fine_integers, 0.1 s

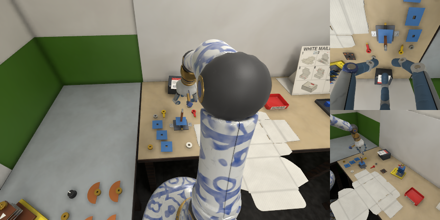R 521 -94 179, 28 -5 -96, 64 76 15, 35, tips 0 -26 146, 23 13 146, -22 13 146. Base. Head -15 47. Camera 16 131 691, 66 -17 -73, -26 -97 0
52067,-9354,17903,10042,26755,762,3546,0,-2569,14589,2267,1271,14562,-2211,1273,14597,0,0,0,-2584,8221

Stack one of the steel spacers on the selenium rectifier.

55594,-12223,17298,10211,27380,607,3634,0,-2692,14621,2333,1355,14594,-2232,1307,14629,0,-1,0,-2584,8218
